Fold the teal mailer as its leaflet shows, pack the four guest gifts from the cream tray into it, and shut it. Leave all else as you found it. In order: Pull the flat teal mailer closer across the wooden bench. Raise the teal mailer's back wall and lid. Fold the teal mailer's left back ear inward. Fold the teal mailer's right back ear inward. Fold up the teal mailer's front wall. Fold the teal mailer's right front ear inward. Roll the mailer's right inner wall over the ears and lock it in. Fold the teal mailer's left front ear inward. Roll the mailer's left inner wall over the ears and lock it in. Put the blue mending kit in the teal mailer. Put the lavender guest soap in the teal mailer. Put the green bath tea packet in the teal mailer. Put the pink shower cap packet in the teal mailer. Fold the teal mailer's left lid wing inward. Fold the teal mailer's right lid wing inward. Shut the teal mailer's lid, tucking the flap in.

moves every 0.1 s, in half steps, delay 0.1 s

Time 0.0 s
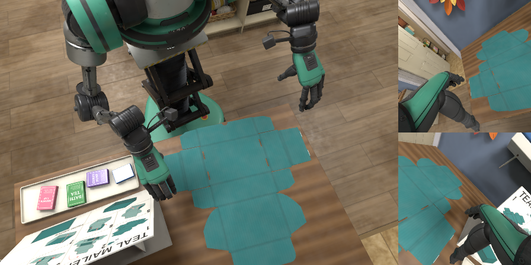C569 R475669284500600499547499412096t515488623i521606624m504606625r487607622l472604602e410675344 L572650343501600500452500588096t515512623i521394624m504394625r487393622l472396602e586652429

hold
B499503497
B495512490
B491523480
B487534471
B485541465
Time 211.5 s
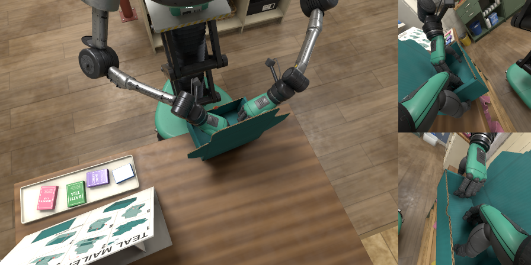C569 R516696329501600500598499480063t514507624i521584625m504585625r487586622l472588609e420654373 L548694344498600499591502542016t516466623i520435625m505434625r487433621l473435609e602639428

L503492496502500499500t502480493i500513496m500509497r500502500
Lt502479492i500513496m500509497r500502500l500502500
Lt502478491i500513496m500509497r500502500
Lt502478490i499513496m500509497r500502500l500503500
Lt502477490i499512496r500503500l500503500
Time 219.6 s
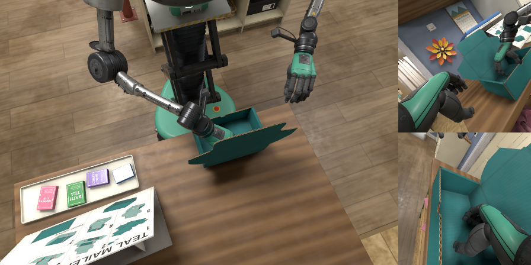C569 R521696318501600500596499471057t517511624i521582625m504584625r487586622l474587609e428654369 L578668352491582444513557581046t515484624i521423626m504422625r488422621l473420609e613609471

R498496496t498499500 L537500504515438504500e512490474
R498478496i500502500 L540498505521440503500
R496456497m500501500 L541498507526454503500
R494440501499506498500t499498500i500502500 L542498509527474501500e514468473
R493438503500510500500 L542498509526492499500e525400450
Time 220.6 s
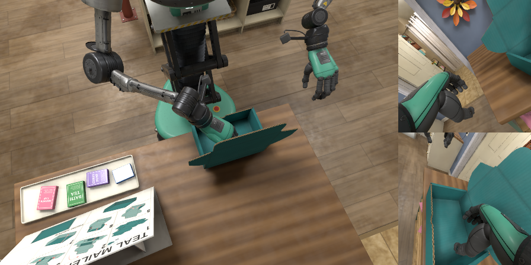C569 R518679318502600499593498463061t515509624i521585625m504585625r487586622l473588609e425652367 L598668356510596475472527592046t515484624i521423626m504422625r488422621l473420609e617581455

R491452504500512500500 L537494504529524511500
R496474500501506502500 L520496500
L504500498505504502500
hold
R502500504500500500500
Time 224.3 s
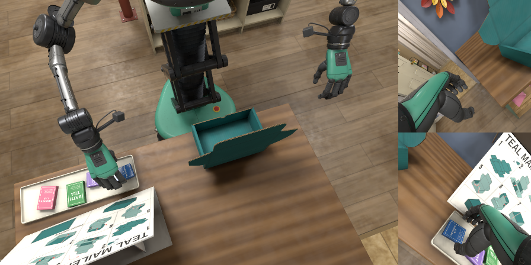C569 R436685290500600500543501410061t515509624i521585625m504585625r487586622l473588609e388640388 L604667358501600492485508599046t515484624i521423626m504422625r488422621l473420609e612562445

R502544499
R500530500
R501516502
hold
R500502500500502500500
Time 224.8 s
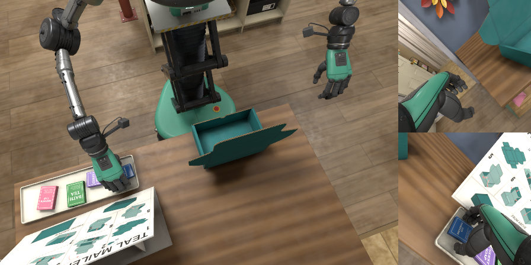C569 R437695290500600501543501410061t515509624i521585625m504585625r487586622l473588609e391643388 L604667358501600492485508599046t515484624i521423626m504422625r488422621l473420609e612562445

hold
Rt500506500i500495500m500495500r500495500l500494500
hold
Ri500495500l500495500
Rt500504500i500495500m500496500r500495499l500495500
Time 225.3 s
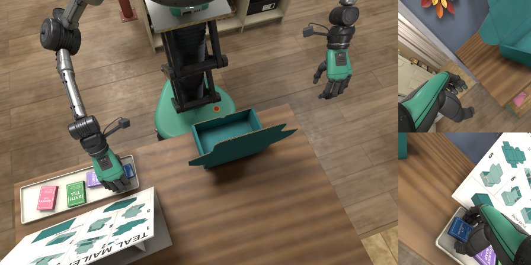C569 R437695290500600500542500409055t515513624i521583625m504581625r487582622l473583609e391643388 L604667358501600492485508599046t515484624i521423626m504422625r488422621l473420609e612562445

Rt500504500i500495500m500496500r500495499l500494500
Ri500495500m500496500r500495500
Rt500504500i500495500m500496500r500495500l500495500
Rt500499500i500495500m500501500r500499500l500495500
Ri500495500r500501500l500495500
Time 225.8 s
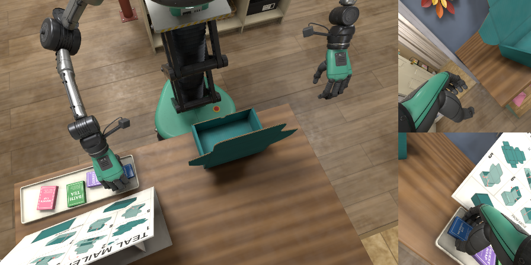C569 R437695290500600500542500409046t515516624i521578625m504577625r487576622l473576609e391643388 L604667358501600492485508599046t515484624i521423626m504422625r488422621l473420609e612562445

Rt500501500i499500500m500500501r500499500l500499500
Rt500507500i500498500m500498500r500499500
Rt501512499i500497500m500496500
Rt501513498i500495499r500498500
Ri500494499
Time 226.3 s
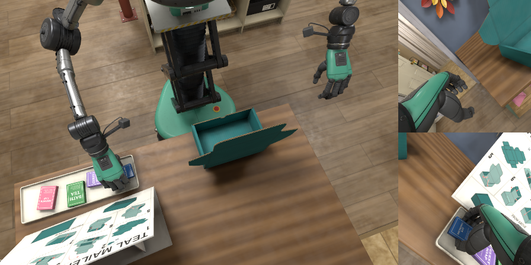C569 R437695290500600500542500409045t515517624i521577626m504577625r487576622l473573609e391643388 L604667358501600492485508599046t515484624i521423626m504422625r488422621l473420609e612562445

Rt500512498i500492499m500495499l500499500
Rr500497499
hold
hold
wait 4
R498484501
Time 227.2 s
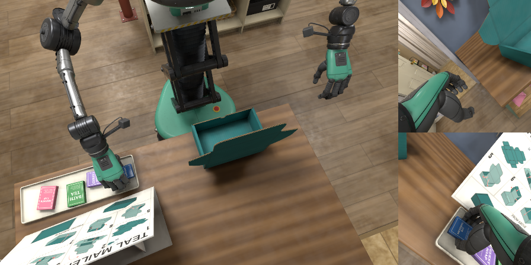C569 R437695290500600500542500409044t516518624i521576625m504576625r487575621l473572609e391643388 L604667358501600492485508599046t515484624i521423626m504422625r488422621l473420609e612562445

R501466502
R505444502
R519432507500502500500
R548428522501506502500
R582434539501510502500t498512498r501498500
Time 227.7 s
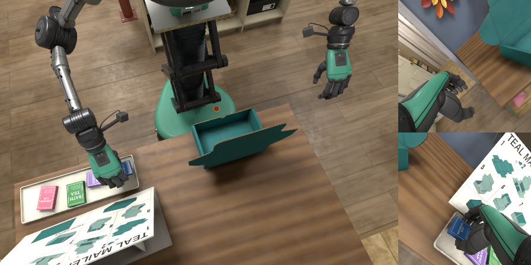C569 R439684291500600500541501409044t516518624i521576625m504576625r487575621l473572609e389641388 L604667358501600492485508599046t515484624i521423626m504422625r488422621l473420609e612562445

R612444555500512500500
R626454562500512500500
R633462566500510500500
R632468564500508500500
R628478555
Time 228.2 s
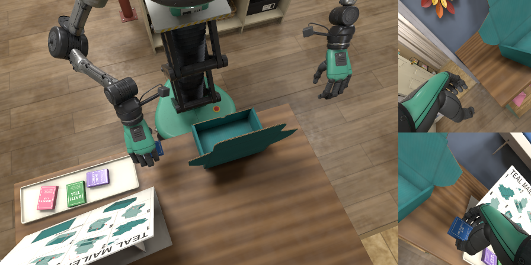C569 R468672306499600500532501405044t514517624i521576625m504576625r488576622l473572609e397646384 L604667358502600492485508599046t515484624i521423626m504422625r488422621l473420609e612562445

R623490546
R622498538
R621500536t501512498m500496499r500498500
R621500536
R618500535
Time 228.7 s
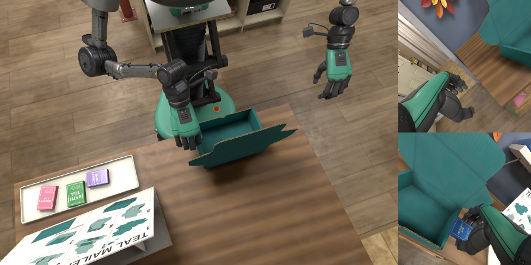C569 R498670317499600500531501405044t515517624i521576625m504576625r488576622l473572609e418655375 L604667358502600492485508599046t515484624i521423626m504422625r488422621l473420609e612562445

R615500532
R608498529
R601498527e581496484
R592498525e566484476
R579500522e556482478
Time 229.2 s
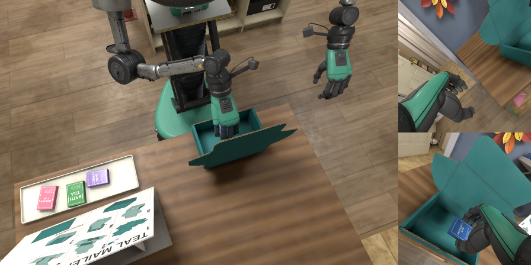C569 R526670325499600501531501405044t515517624i521576625m504576625r488575622l473572609e442657371 L605667358502600492485508599046t515484624i521423626m504422625r488422621l473420609e612562445

R564500519e549488488
R538500511
R515498504
hold
hold
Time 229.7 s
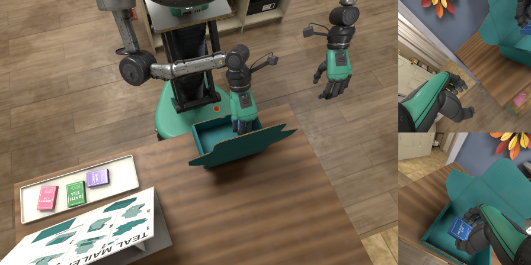C569 R537670328499600501531501405044t515517624i521576625m504576625r488575622l473572609e452654368 L605667358501600492485508599046t515484624i521423626m504422625r488422621l473420609e612562445

hold
hold
R503518488500502500500
R507538477
R508556479
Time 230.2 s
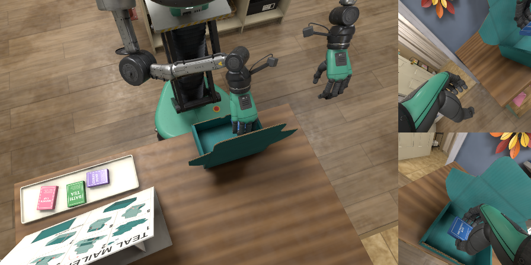C569 R537672327499600501530501405044t515517624i521576625m504576625r488575622l473572609e452654368 L604667358501600492485508599046t515484624i521423626m504422625r488422621l473420609e612562445

R503564488
R500574496
R499578498
R499568503
R499552503
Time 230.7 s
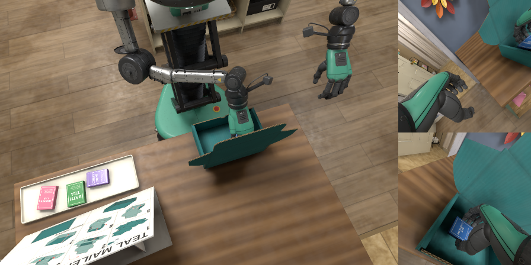C569 R538690324499600501530501405044t515517624i521576625m504576625r488575622l473572609e450657372 L604667358501600492485508599046t515484624i521423626m504422625r488422621l473420609e612562445

R501534502
R500520500t501509499i500495499m500497499
R500508500t500503500i500498500m500499500r500499500
Rt500499500i500501500m500501500r500501500l500501500
Ri500502500m500502500r500502500l500502500
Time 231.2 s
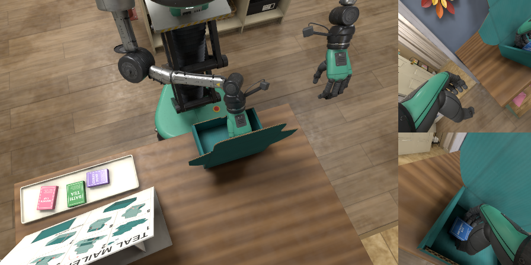C569 R538696324500600500530500405045t515516624i521576625m504576625r488575622l473572609e449658374 L604667358501600492485508599046t515484624i521423626m504422625r488422621l473420609e612562445

Rt500499500i500503500m500503500r500503500l500503500
Rt500498500i500503500m500503500r500503500l500503500
Rt500495500i500507500m500506500r500507500l500507500
Ri500507500m500507500l500510500
Rt500497500i500507500m500507500r500504500
Ri500506500
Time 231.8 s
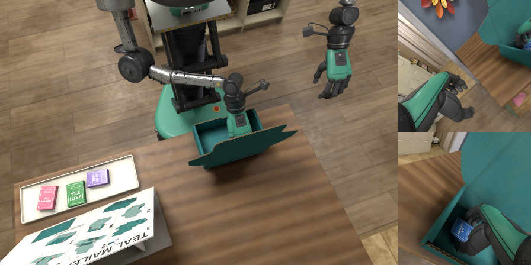C569 R538696325500600500530500405054t515512624i521580625m504581625r488582622l473580609e449658374 L604667358501600492485508599046t515484624i521423626m504422625r488422621l473420609e612562445

hold
R499502498m500502501
hold
Ri499502501
Ri500498501m500500501
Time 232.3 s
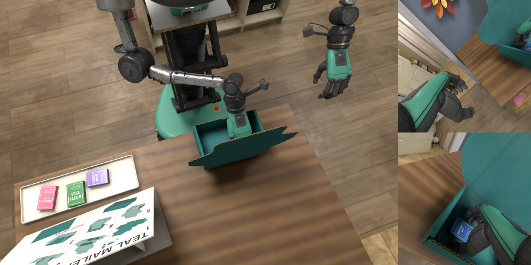C569 R538696324500600500530500405060t515510624i521586625m504585625r488583622l473585609e449658374 L604667358501600492485508599046t515484624i521423626m504422625r488422621l473420609e612562445

Ri500497500
Ri500496500m500499501
hold
hold
Rm500499500
R498500501
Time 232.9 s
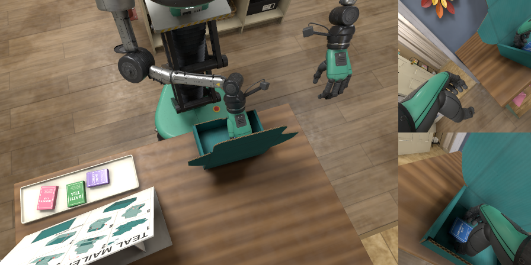C569 R538695324500600500530500405058t515510624i521583626m504584626r488583622l473585609e449658374 L604667358501600492485508599046t515484624i521423626m504422625r488422621l473420609e612562445

R498474501e502492490
R500442500e505488482
R501416497
R496412502
R473414508
